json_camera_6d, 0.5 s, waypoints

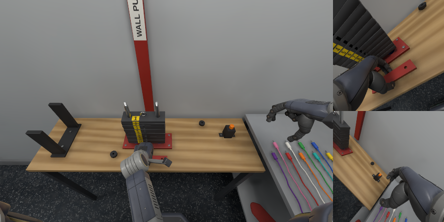R 365 53 451, -1 67 74, -26 -72 65, 63, tips 15 7 124, 24 86 125, 7 86 125, -10 40 66, -21 39 60. L -82 223 671, 0 67 75, -1 75 -67, 27, tips 15 -25 125, 24 -67 126, 6 -67 126, -10 -40 65, -21 -40 59. Base. Head 0 48. Camera 1421, 0 -67 -74
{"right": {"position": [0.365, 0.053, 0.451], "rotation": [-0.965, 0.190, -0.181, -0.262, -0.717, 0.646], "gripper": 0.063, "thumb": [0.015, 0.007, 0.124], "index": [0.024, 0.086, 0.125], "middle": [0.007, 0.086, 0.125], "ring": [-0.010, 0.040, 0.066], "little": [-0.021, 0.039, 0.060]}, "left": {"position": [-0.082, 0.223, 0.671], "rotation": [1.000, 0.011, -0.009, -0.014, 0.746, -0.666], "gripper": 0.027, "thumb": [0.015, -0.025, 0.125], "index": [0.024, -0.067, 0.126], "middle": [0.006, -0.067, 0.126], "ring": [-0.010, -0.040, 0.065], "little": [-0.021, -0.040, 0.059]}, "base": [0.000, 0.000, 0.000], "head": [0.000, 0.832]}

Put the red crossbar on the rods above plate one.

{"right": {"position": [0.365, 0.052, 0.451], "rotation": [-0.965, 0.190, -0.180, -0.262, -0.717, 0.646], "gripper": 0.063, "thumb": [0.015, 0.007, 0.124], "index": [0.024, 0.086, 0.126], "middle": [0.007, 0.086, 0.125], "ring": [-0.010, 0.040, 0.066], "little": [-0.021, 0.039, 0.060]}, "left": {"position": [-0.082, 0.213, 0.657], "rotation": [1.000, 0.011, -0.009, -0.014, 0.747, -0.664], "gripper": 0.011, "thumb": [0.019, -0.063, 0.108], "index": [0.021, -0.047, 0.118], "middle": [0.006, -0.048, 0.117], "ring": [-0.010, -0.040, 0.059], "little": [-0.020, -0.040, 0.055]}, "base": [0.000, 0.000, 0.000], "head": [0.002, 0.832]}
